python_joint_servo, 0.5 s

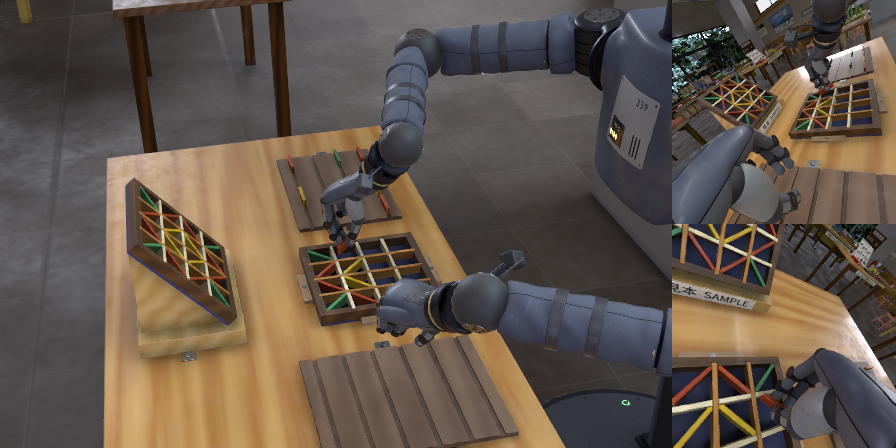R joints 82 29 -93 100 48 -97 111, 568 -128 50, -1 2 -100, 78 -63 -2, 1, tips 14 36 125, 23 53 125, 3 51 125, -10 43 56, -22 42 51. L joints 58 62 -62 98 111 -48 -32, 541 203 93, -1 -34 -94, -58 77 -27, 24, tips 15 -27 124, 24 -66 125, 6 -66 126, -10 -40 66, -21 -39 60. Torso joints 623. Base. Camera 832 1222 929, -16 -84 -53, -98 20 -3
right.servo_j([1.432, 0.501, -1.630, 1.753, 0.839, -1.692, 1.940])
right.gripper.move(0.001)
right.move_thumb(0.014, 0.036, 0.125)
right.move_index(0.023, 0.053, 0.125)
right.move_middle(0.003, 0.051, 0.125)
right.move_ring(-0.010, 0.043, 0.056)
right.move_little(-0.022, 0.042, 0.051)
left.servo_j([1.019, 1.074, -1.079, 1.707, 1.942, -0.845, -0.555])
left.gripper.move(0.024)
left.move_thumb(0.015, -0.027, 0.124)
left.move_index(0.024, -0.066, 0.125)
left.move_middle(0.006, -0.066, 0.126)
left.move_ring(-0.010, -0.040, 0.066)
left.move_little(-0.021, -0.039, 0.060)
torso.move(0.623)
base.move(0.000, 0.000, 0.000)

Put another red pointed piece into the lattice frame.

right.servo_j([1.398, 0.582, -1.633, 1.844, 0.748, -1.581, 2.034])
right.gripper.move(0.000)
right.move_thumb(0.012, 0.052, 0.119)
right.move_index(0.022, 0.047, 0.122)
right.move_middle(0.005, 0.041, 0.119)
right.move_little(-0.021, 0.041, 0.052)
left.servo_j([1.018, 1.074, -1.078, 1.706, 1.944, -0.845, -0.557])
left.move_thumb(0.015, -0.028, 0.124)
